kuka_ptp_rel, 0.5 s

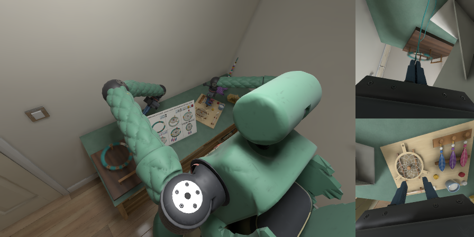R joints 74 80 -101 104 80 -64 3, 621 -611 170, 0 1 -100, 40 -92 -1, 41. L joints 88 -2 -125 71 96 -108 -3, 749 -36 198, -21 77 -61, -97 -26 0, 2. Torso joints 919. Base. Camera 62 371 1130, 43 -49 -76, -61 -78 16

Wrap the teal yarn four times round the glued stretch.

R: PTP_REL {A1 -0.04, A2 -0.01, A3 -0.02, A4 -0.13, A5 0.08, A6 0.09, A7 -0.14}
L: PTP_REL {A1 -3.96, A2 5.11, A3 -4.20, A4 -2.13, A5 -0.17, A6 1.95, A7 0.66}
L: GRIP(4.6)
